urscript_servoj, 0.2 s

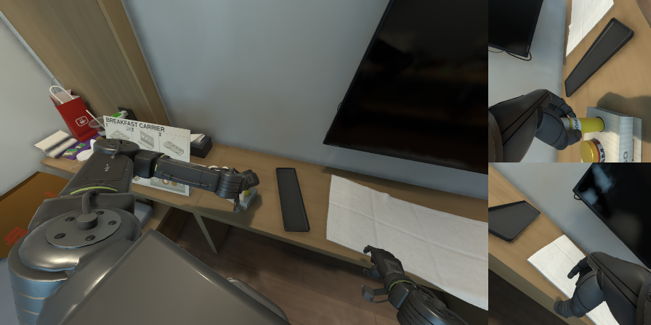R joints 27 74 -73 131 -5 -50 83, 401 -239 79, 20 3 -98, 97 14 21, 27, tips 12 12 105, 12 67 106, 5 37 62, -8 34 55, -18 33 50. L joints 56 61 -90 128 12 -64 42, 452 206 109, 27 36 -89, -81 59 -1, 18, tips 14 -24 104, 18 -55 105, 3 -55 105, -10 -50 102, -23 -52 92. Torso joints 738. Base. Camera 122 38 657, 59 32 -74, 48 -88 0
servoj([0.4781, 1.2841, -1.2689, 2.2883, -0.0921, -0.8806, 1.4462]) # right
rq_move(168) # right
set_thumb([0.012, 0.012, 0.105]) # right
set_index([0.012, 0.067, 0.106]) # right
set_middle([0.005, 0.037, 0.062]) # right
set_ring([-0.008, 0.034, 0.055]) # right
set_little([-0.018, 0.033, 0.050]) # right
servoj([0.9797, 1.0650, -1.5740, 2.2337, 0.2140, -1.1135, 0.7285]) # left
rq_move(198) # left
set_thumb([0.014, -0.024, 0.104]) # left
set_index([0.018, -0.055, 0.105]) # left
set_middle([0.003, -0.055, 0.105]) # left
set_ring([-0.010, -0.050, 0.102]) # left
set_little([-0.023, -0.052, 0.092]) # left
set_torso([0.738])
set_base([0.000, 0.000, 0.0000])

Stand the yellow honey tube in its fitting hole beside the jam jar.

set_thumb([0.012, 0.012, 0.104]) # right
set_ring([-0.009, 0.034, 0.055]) # right
servoj([0.9653, 1.0607, -1.5780, 2.2210, 0.1948, -1.1029, 0.7358]) # left
rq_move(244) # left
set_thumb([0.015, -0.041, 0.098]) # left
set_index([0.017, -0.044, 0.102]) # left
set_middle([0.004, -0.048, 0.102]) # left
set_ring([-0.010, -0.051, 0.102]) # left
set_base([0.000, 0.000, 0.0004])
